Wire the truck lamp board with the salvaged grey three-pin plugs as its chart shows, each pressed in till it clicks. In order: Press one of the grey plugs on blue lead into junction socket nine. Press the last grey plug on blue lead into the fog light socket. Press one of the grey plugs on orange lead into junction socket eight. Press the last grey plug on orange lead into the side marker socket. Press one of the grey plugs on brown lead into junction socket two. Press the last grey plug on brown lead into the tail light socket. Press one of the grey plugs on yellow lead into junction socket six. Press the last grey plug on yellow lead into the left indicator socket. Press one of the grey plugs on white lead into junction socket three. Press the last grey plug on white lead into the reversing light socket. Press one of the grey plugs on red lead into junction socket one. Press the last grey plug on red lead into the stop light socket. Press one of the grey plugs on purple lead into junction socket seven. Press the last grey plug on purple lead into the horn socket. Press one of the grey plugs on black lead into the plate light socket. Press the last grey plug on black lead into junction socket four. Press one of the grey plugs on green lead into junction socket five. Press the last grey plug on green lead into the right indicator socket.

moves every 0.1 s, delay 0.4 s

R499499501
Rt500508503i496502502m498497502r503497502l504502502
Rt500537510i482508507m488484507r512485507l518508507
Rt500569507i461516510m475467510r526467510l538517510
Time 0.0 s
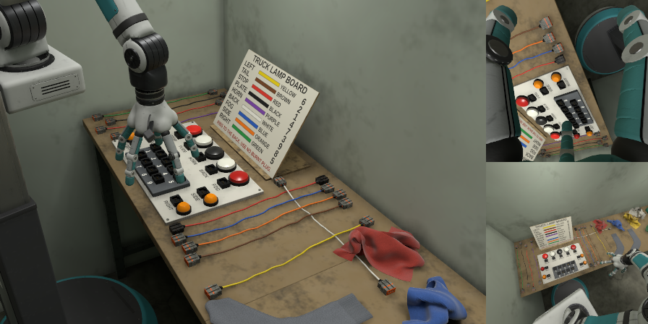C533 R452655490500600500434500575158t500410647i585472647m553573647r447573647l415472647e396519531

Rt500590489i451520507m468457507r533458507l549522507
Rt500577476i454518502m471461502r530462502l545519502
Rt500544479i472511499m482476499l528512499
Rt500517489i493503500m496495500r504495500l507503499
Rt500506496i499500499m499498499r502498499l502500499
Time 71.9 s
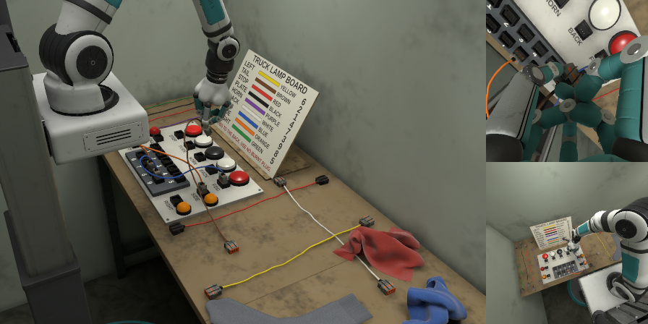C533 R472679577476597505540514410015t500479651i525492608m496495633r494517644l520507593e454527537

R457530528495495512500
R467534521498495507500
R481534511500496504500
R493529502
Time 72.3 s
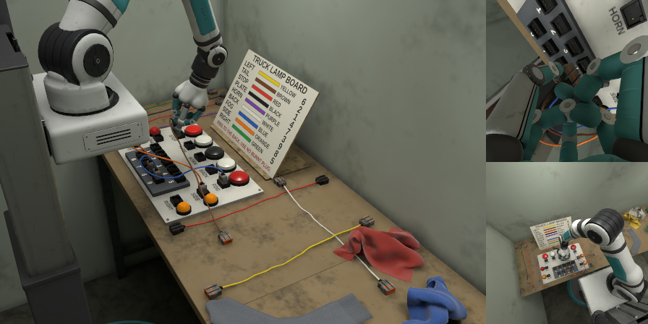C533 R449688592454588490546515413015t500479651i525492608m496495633r494517644l520507593e453540555

R499517499
hold
R499500499
hold
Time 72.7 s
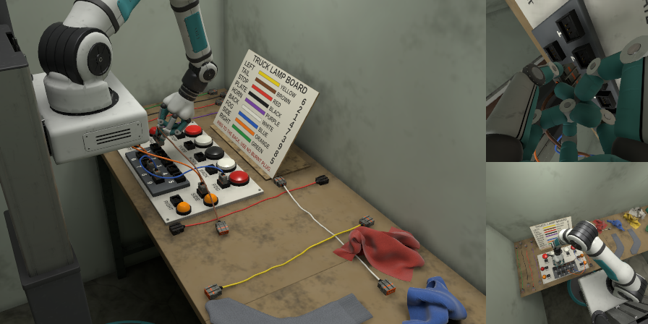C533 R437702599447583483551516415015t500479651i525492608m496495633r494517644l520507593e451557569

hold
hold
R500503498499501502500
R500507498499501503500
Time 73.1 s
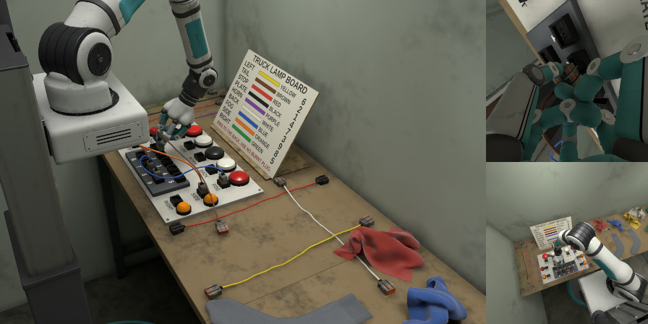C533 R437705599446583484551517415015t500479651i525492608m496495633r494517644l520507593e452561571

R500508498
R500505499500500501500
R499503498
R500503498
R500504498503500501500
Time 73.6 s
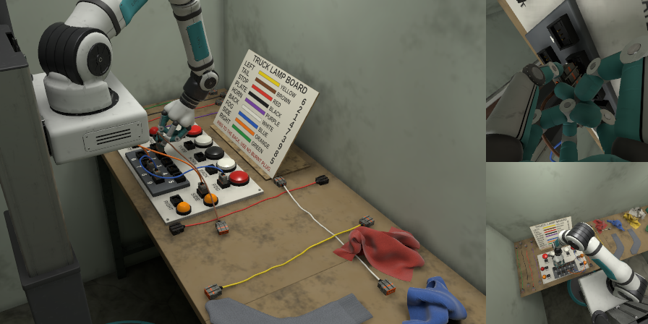C533 R437707599444581484549517415015t500479651i525492608m496495633r494517644l520507593e453563571

R500505498504500502500
R499505500498501498500
R497505501493500495500
R498506499499500499500
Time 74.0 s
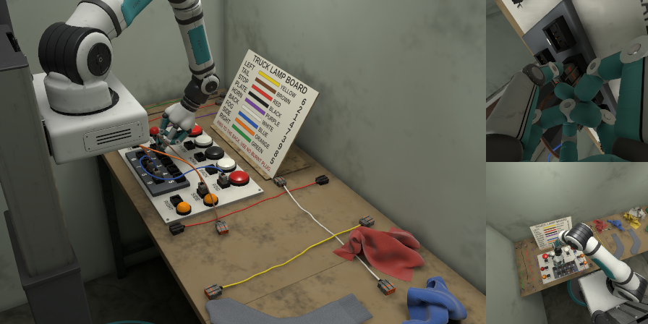C533 R437709599443581484549517415015t500479651i525492608m496495633r494517644l520507593e453565572

R499507496507500504500
R498507497501500501500
R497506500493501496500
R498505498499501498500
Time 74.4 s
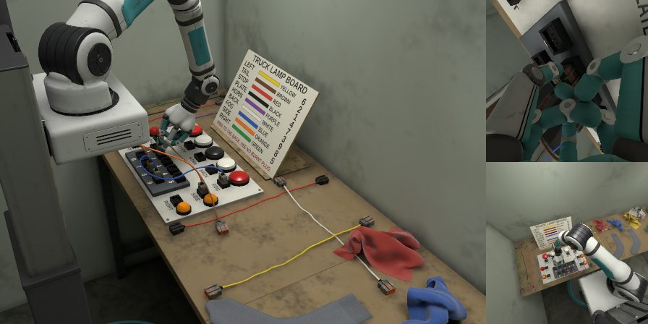C533 R437710599445581482549515414015t500478651i525492608m496495633r493516644l520507593e453566573

R499506496508500503500
R499506497502500500500
R497506501492500495500
R496506500494500496500
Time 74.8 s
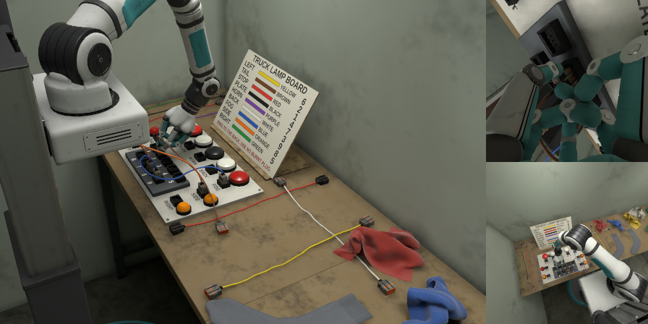C533 R437711599444581482549515414015t500479651i525492608m496495633r493516644l520507593e453568573

R498505498502501500500m502500502
R499505497504501501500m503501503
Rm504502504
Rm504503505
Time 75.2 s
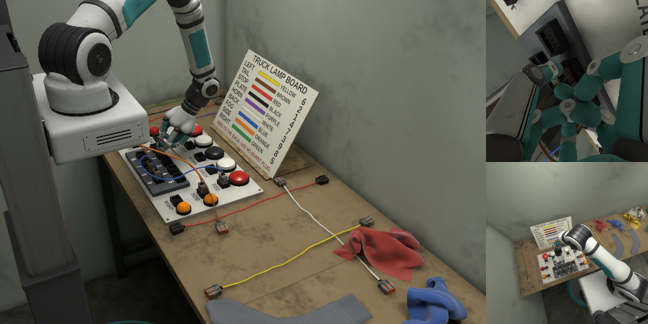C533 R437712599445581480550513414016t500479651i525492608m495494632r492517644l520507593e453568573

Rm505504506
Rm506505507
R498502498
R498500498
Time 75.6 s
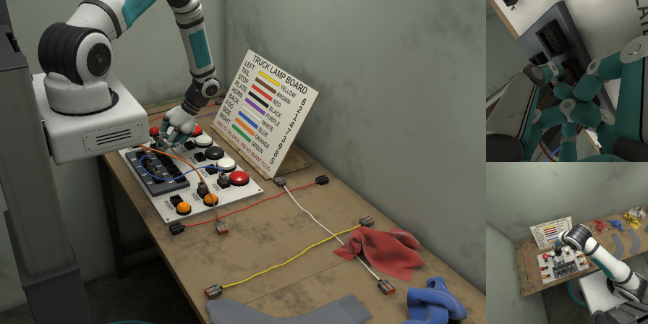C533 R437712599443581484549517415016t500479651i525492608m495493632r492517644l520507593e454568573

R498499498
R498498498
R498498498
hold
hold
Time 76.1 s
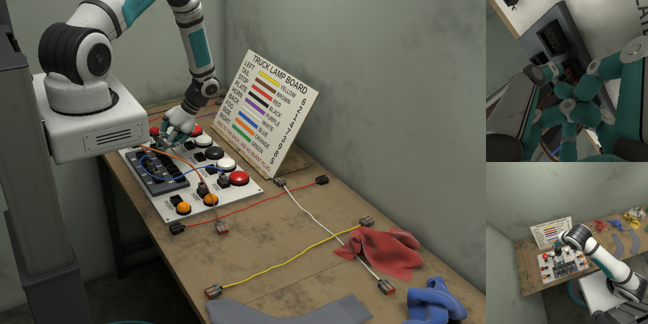C533 R437711599444581484549517414016t500479651i525492608m496494633r493517644l520507593e454567572

Rt500490498m499501499r495506499
Rt500491497m499502498
Rt500492496m498503497r495506499
Rt500490496m499501499r494507501
Rt500487498m500500501r496501502
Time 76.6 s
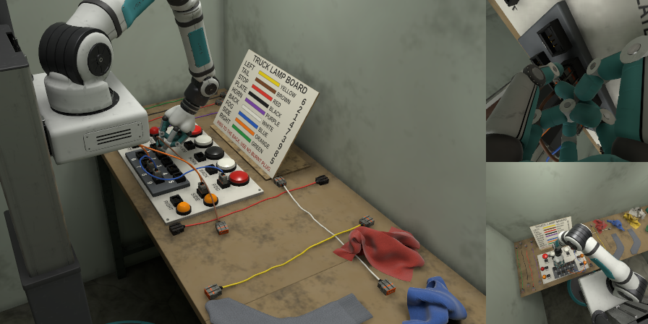C533 R437711599444581484549517414015t500479651i525492608m496494634r493517644l520507593e453567572

Rt500493500m501499502r498498503
Rt500501500r500496502
Rt500505500
Rr500498501
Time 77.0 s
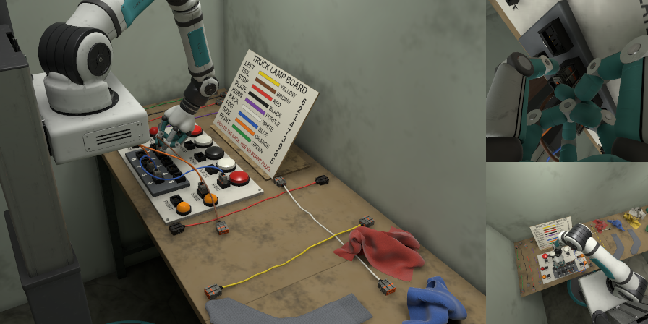C533 R437711599444581484549517414029t500467646i525492608m495496632r487524643l520507593e453567572

Rt500502500
hold
Rt500499500r500499500
R500498499
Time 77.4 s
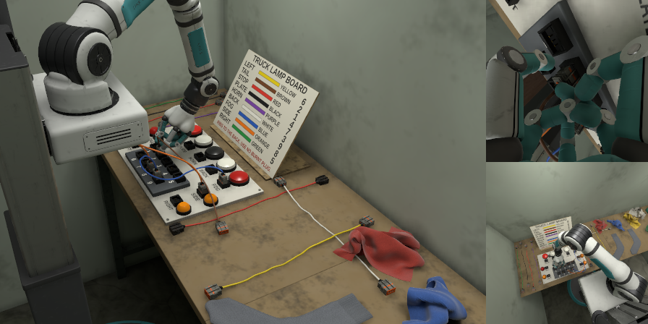C533 R437711599444581484549517414029t500465646i525492608m496495633r486521646l520507593e453567572

R501490499
R504479500501500501500
R511468502
R518460504
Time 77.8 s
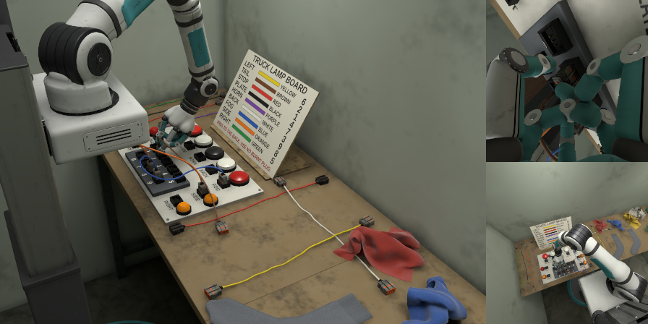C533 R437711599444581484549517414028t500465646i525492608m496495633r486520647l520507593e453567572

R525454506
R529450507
R531449508499500501500
R531451507
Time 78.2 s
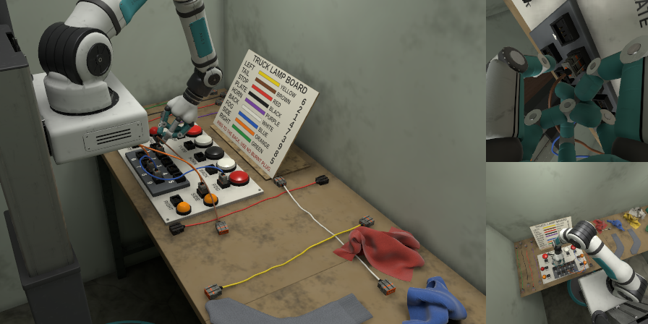C533 R440701600443581485549518415028t500465646i525492608m496495633r486520647l520507593e454561569

R534456503500503501500
R537464496501509501500
R534480488506520500500
R529496480510529497500
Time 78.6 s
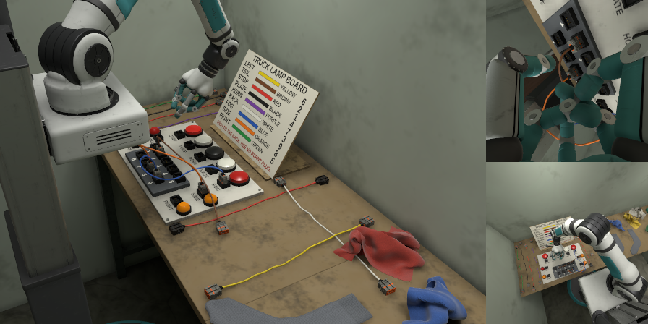C533 R454679604443581485548518414028t500465646i525492608m496495633r486520647l520507593e455549561

R525508473509534495500
R523515468506536493500
R520519465503535491500
R516519462499534488500
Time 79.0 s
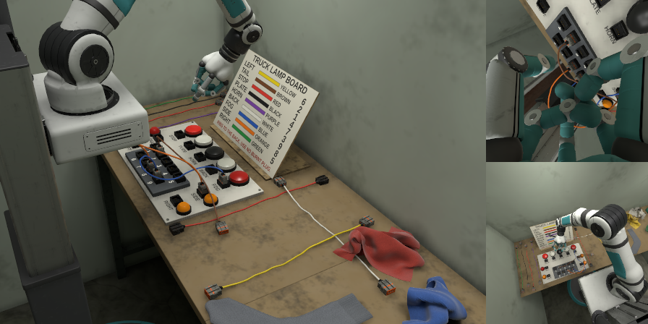C533 R469667602442581502529523407028t500465646i525492608m496495633r486520647l520507593e460541551

R512519460494533485500
R508519459490530483500
R505515467490521486500
R503510478491512491500
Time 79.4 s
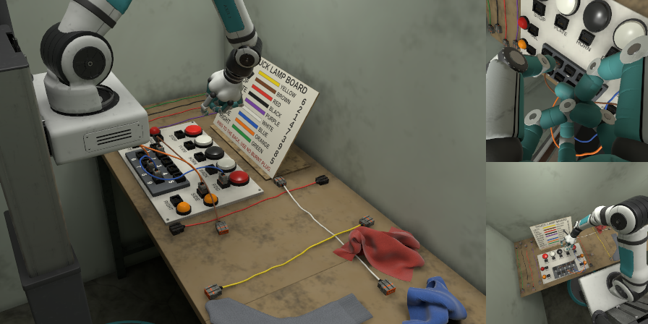C533 R479674589462585536481530407028t500465646i525492608m496495633r486520647l520507593e463533537

R502508484492508493500
R502507484493508493500
R502507484493508493500
R502507484492507493500
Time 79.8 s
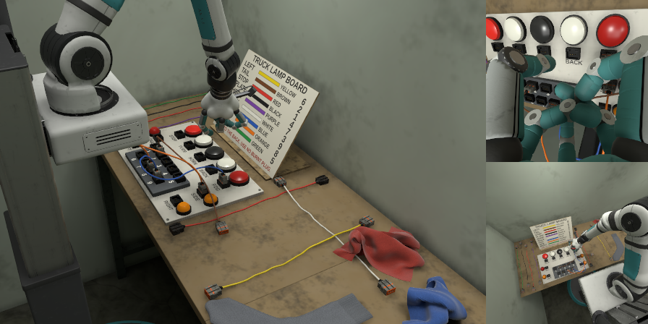C533 R484682573496595531451525417028t500465646i525492608m496495633r486520647l520507593e459527532

R501506485492506495500
R499505487492505496500
R500505488492504496500
R500505489492504495500
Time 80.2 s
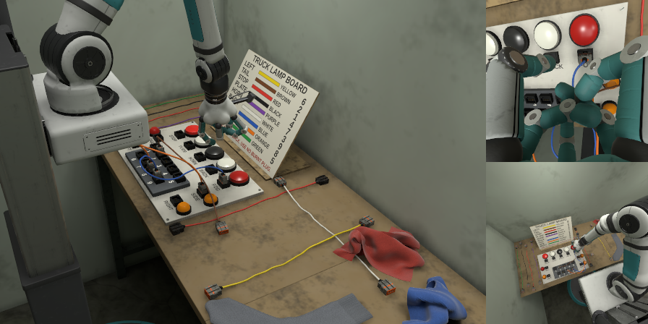C533 R485686567507597522444522420028t500465646i525492608m496495633r486520647l520507593e458527533

R500505489492505495500
R500505488493505496500
R501505488493504496500
R500508482488506495500
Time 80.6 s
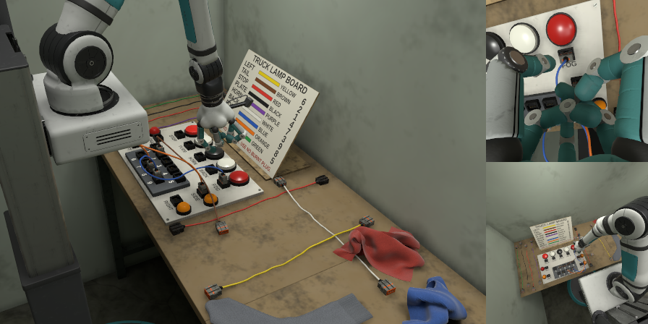C533 R486688561515599509440516422028t500465646i525492608m496495633r486520647l520507593e457528536

R498514472480510494500
R496517466475512494500
R494518464471514495500
R492519463469516495500
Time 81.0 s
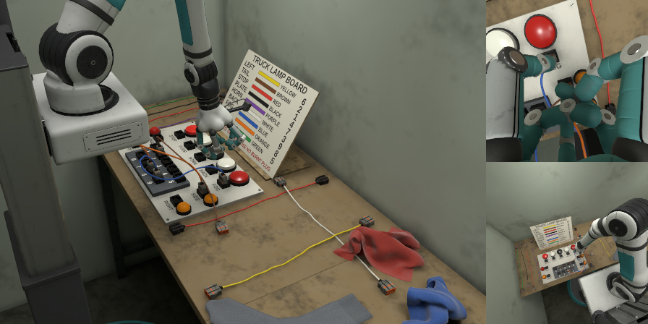C533 R487691556522598495435511425028t500465646i525492608m496495633r486520647l520507593e456530540

R491520466473515497500
R493522470480513499500
R497524476489508500500
R501524484
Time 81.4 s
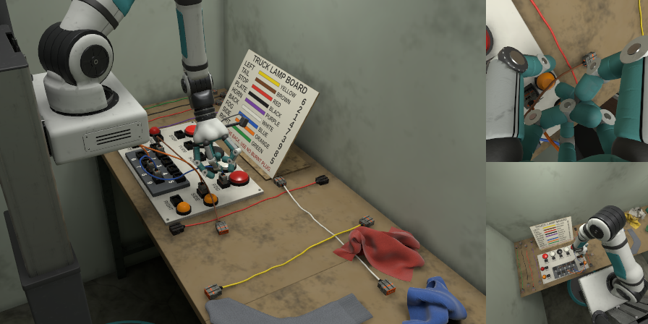C533 R484699538523583449419487442028t500465646i525492608m496495633r486520647l520507593e460547557

R501515492
hold
hold
hold
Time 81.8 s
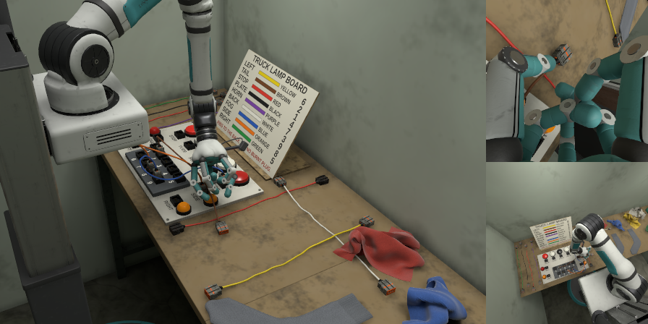C533 R483708528516571431413477456028t500465646i525492608m496495633r486520647l520507593e465561562

hold
R502504489499499499500
R504509480497498499500
R505513477496498499500
R505514479496497498500
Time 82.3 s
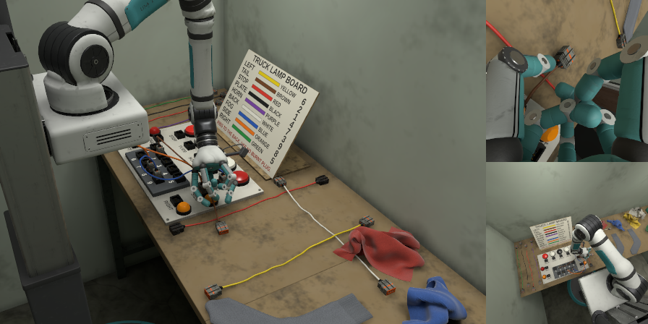C533 R483711527516571431413478456028t500465646i525492608m496495633r486520647l520507593e467565563

R503516486
R501517494
R500511498
hold
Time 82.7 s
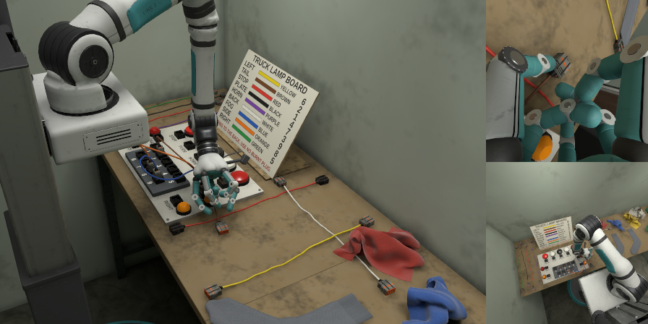C533 R485714521518568429414477455028t500465646i525492608m496495633r486520647l520507593e470570562

hold
hold
hold
hold
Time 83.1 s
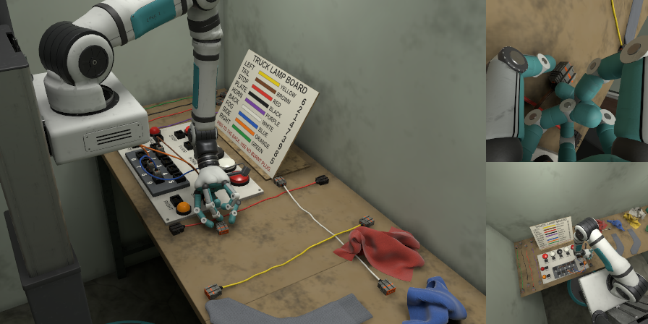C533 R486721517521566428414477454028t500465646i525492608m496495633r486520647l520507593e473577562

Rt500507500r504495500
Rt500510503r506491498
Rt500512502r510486491
Rt500515499r510486491
Rt500519496r509487490
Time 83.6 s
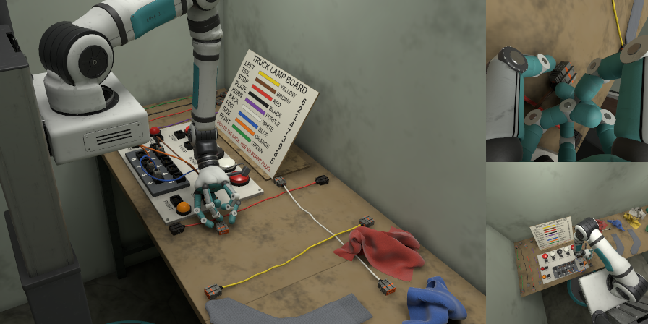C533 R486721517521567428414477454028t500465646i525492608m496495633r486520647l520507593e473577562

Rt500520495r507486490
Rt500521493r505484490
Rt500522491
Rt500521491r505482489
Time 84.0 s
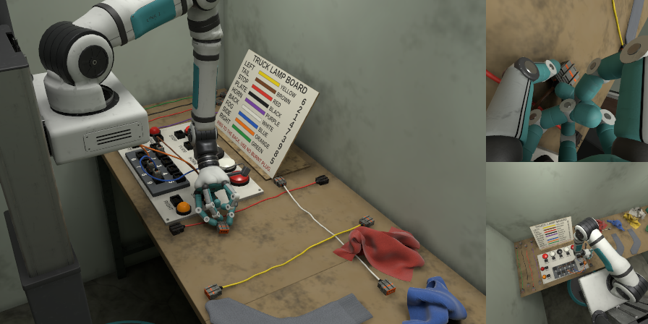C533 R486721517521567428414477454016t500474650i525492608m496495633r494513643l520507593e473577562

R500500498
hold
hold
R499485500
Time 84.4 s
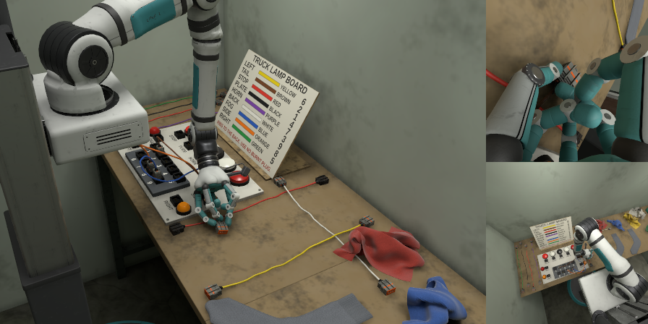C533 R485721517521567428414477454015t500478652i525492608m496495633r494516644l520507593e473577562

R499469502501498500500
R500462513507494501500
R500462525514491502500
R501466535521490503500
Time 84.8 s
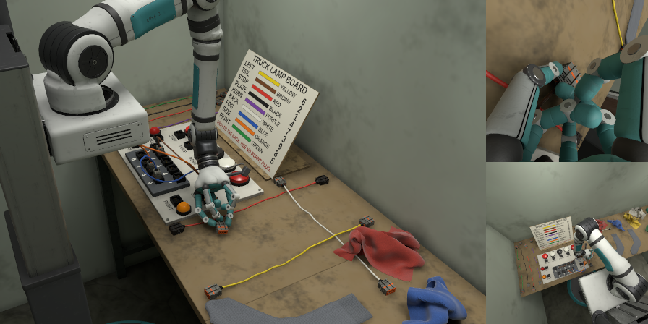C533 R485718517521567428414477454015t500478652i525492608m496495633r494516644l520507593e473575562

R501470539527490504500
R500473542529490506500
R499476545528490507500
R497480548527490508500
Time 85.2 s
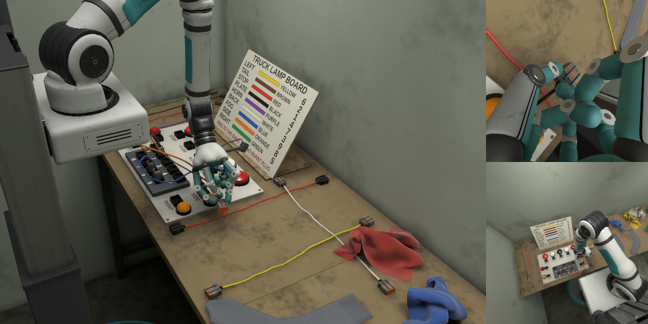C533 R486705526526577442420483442015t500478652i525492608m496495633r494516644l520507593e467558559

R495483548525489509500
R493488543520489510500
R492494537516490511500
R492496536515490512500
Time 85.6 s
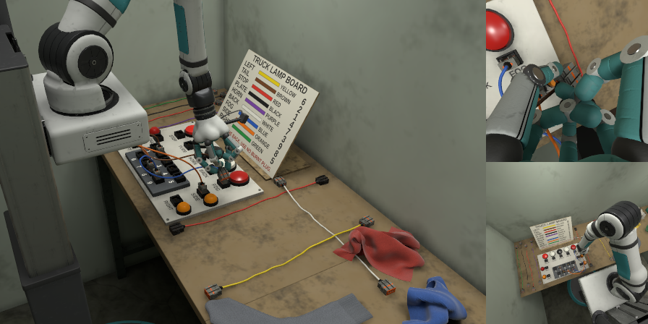C533 R485694547524595482431505428015t500478652i525492608m496495633r494516644l520507593e458536546

R490496542514487513500
R487496548514484515500
R485496552513481516500
R486497554511479516500
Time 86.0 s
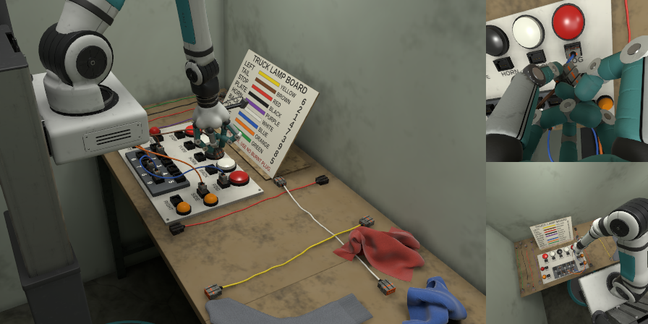C533 R482690567510599513441516421015t500478652i525492608m496495633r494516644l520507593e456530540

R485497555509476517500
R483496554507473516500
R479494553504472513500
R475492552502471510500
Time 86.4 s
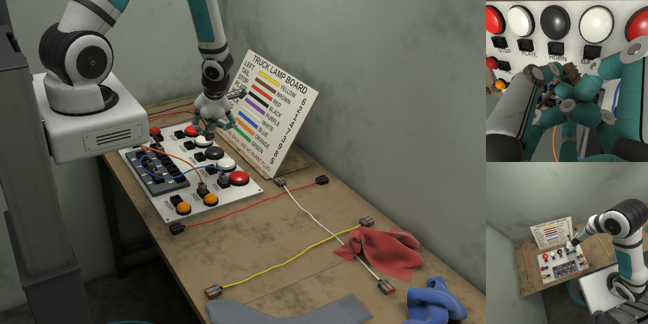C533 R474688592479593531462521410015t500478652i525492608m496495633r494516644l520507593e460536544

R470491550500469507500
R467490547498468505500
R464494541496469503500
R462502533494471501500
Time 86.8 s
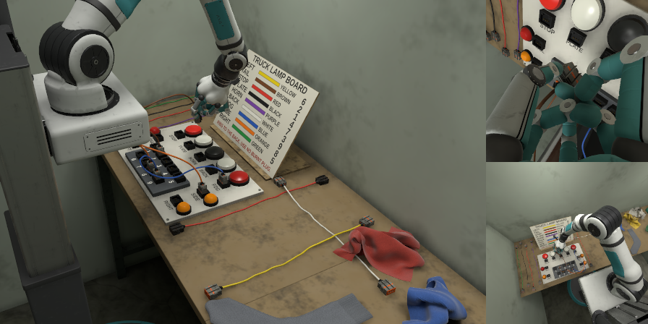C533 R466686613452585523493522403015t500478652i525492608m496495633r494516644l520507593e461545554

R460517520496481500500
R460531507501493499500
R465540496
R472543492
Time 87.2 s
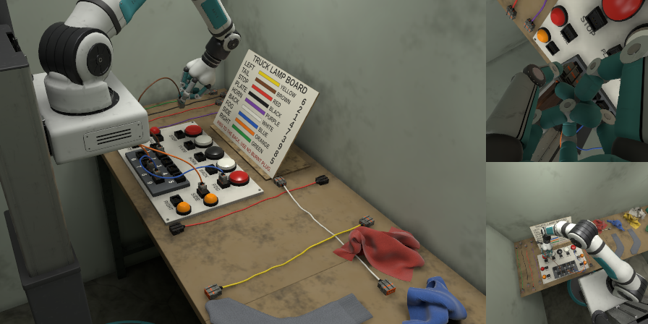C533 R448684633443582488543516411015t500478652i525492608m496495633r494516644l520507593e451564572

R482539494
R491531497
R496518497
hold
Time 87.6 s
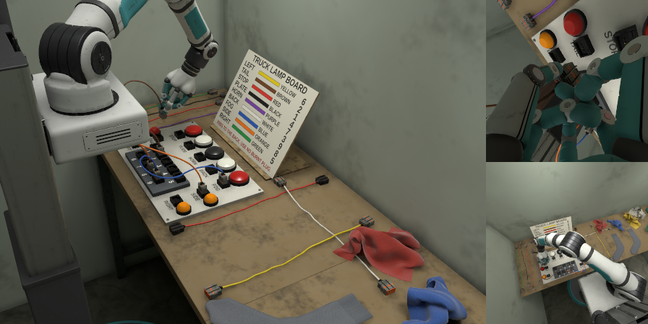C533 R434698634445582484549516414015t500478652i525492608m496495633r494516644l520507593e445571578

hold
R500499499
hold
hold
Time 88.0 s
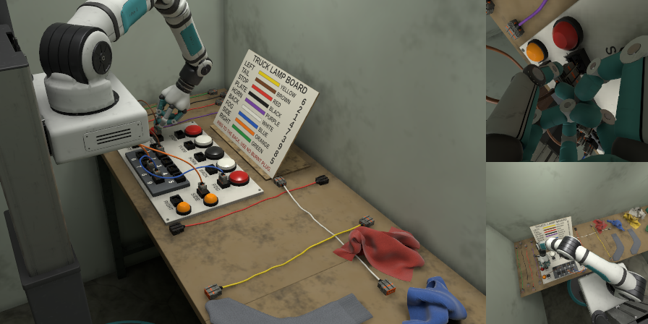C533 R430709634445582485548517414015t500478652i525492608m496495633r494516644l520507593e444579580

hold
hold
hold
hold
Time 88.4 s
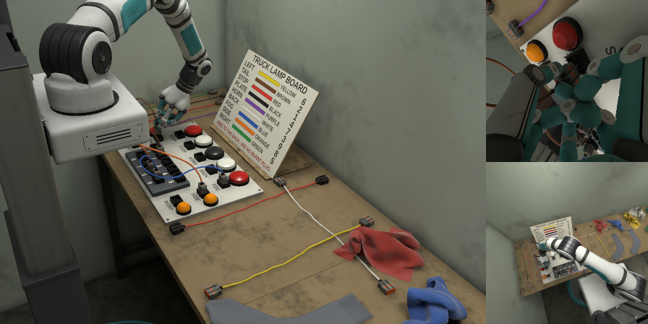C533 R430709634445582485548517414015t500478652i525492608m496495633r494516644l520507593e444580580

R498502498
R497506497501500500500
R498507498
R499504498
R500503499
